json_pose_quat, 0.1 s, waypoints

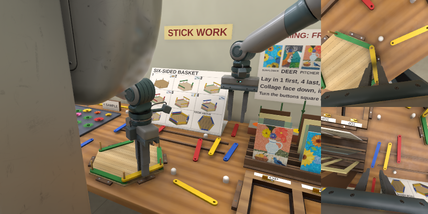R 592 -316 121, 0 0 -100, 19 98 0, 36. L 307 -27 29, 0 0 -100, -67 -74 0, 17. Base. Camera -237 -238 440, 91 25 -32, 26 -96 -1
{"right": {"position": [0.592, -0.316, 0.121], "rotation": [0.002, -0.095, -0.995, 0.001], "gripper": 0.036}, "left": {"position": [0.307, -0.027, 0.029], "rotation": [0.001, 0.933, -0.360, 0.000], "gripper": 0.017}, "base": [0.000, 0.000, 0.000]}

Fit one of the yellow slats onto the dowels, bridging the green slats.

{"right": {"rotation": [0.000, -0.096, -0.995, 0.001]}, "left": {"position": [0.308, -0.026, 0.024], "rotation": [0.001, 0.934, -0.357, -0.001], "gripper": 0.000}}
